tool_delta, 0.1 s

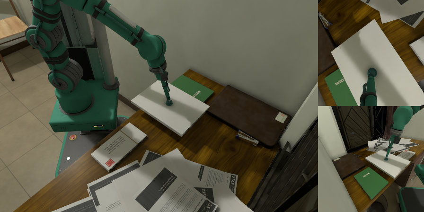R 52 764 714, 25 97 -2, -87 22 -44, 0. Camera 833, 0 74 68, 100 0 0

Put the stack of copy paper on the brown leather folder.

R511480503501501500500
